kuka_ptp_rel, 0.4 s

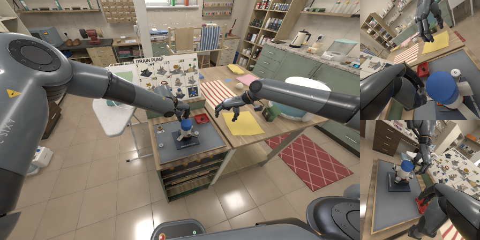R joints 57 88 -63 104 117 -48 -39, 570 -307 165, 1 1 -100, 55 84 1, 70, tips 16 3 124, 27 90 125, 6 90 125, -13 40 67. L joints 111 29 -123 91 99 -12 29, 614 -79 134, 0 0 -100, -58 81 0, 16, tips 17 -30 123, 25 -63 125, 6 -61 124, -13 -42 57. Torso joints 703. Base. Head -6 46. Camera 131 -9 619, 70 -8 -71, -11 -99 0

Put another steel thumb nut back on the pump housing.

R: GRIP(69.7)
L: PTP_REL {A1 -0.98, A2 -0.95, A3 -0.59, A4 -0.71, A5 -1.11, A6 0.95, A7 0.46}
L: GRIP(1.2)
